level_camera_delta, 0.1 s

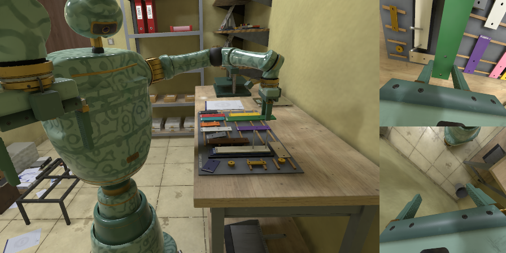R -232 180 312, 0 100 0, 56 0 83, 110. L 297 326 840, 0 100 1, 3 -1 100, 44. Base. Camera 463, -2 40 92, 100 5 0

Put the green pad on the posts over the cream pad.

R500500500 L477500456500500500491 B500500500
